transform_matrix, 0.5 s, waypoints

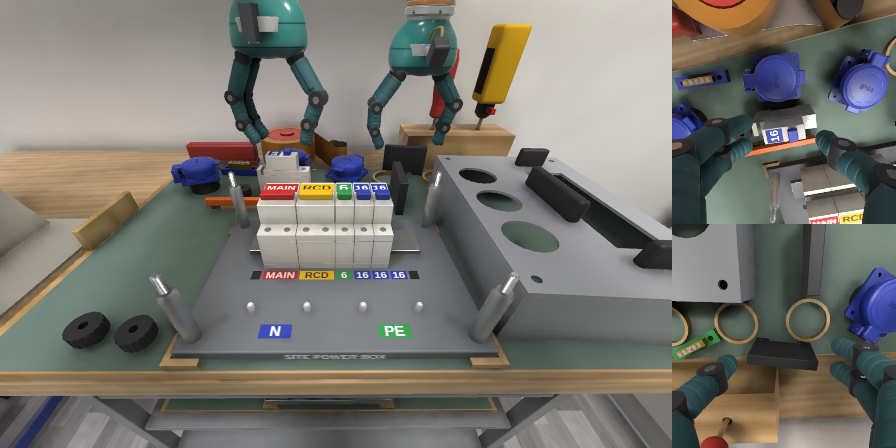R 607 -118 82, 0 0 -100, -2 100 0, 81, tips 0 -50 146, 12 48 147, -12 49 147. L 550 75 106, 0 0 -100, -28 -96 0, 55, tips 0 36 145, 12 -35 147, -12 -36 147. Base. Head 0 37. Camera 195 0 216, 80 0 -60, 0 -100 0
right matrix: -1.000 -0.019 0.000 0.607 -0.019 1.000 -0.002 -0.118 0.000 -0.002 -1.000 0.082; gripper: 0.081; thumb: 0.000 -0.050 0.146; index: 0.012 0.048 0.147; middle: -0.012 0.049 0.147
left matrix: 0.961 -0.277 -0.001 0.550 -0.277 -0.961 -0.001 0.075 0.000 0.001 -1.000 0.106; gripper: 0.055; thumb: 0.000 0.036 0.145; index: 0.012 -0.035 0.147; middle: -0.012 -0.036 0.147
base: 0.000 0.000 0.000
head: -0.002 0.648

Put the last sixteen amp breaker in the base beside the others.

right gripper: 0.082; thumb: 0.000 -0.050 0.145; index: 0.012 0.049 0.147
left matrix: 0.961 -0.277 -0.001 0.548 -0.277 -0.961 -0.001 0.075 0.000 0.001 -1.000 0.090; thumb: 0.000 0.037 0.146; index: 0.012 -0.035 0.146
head: -0.002 0.646
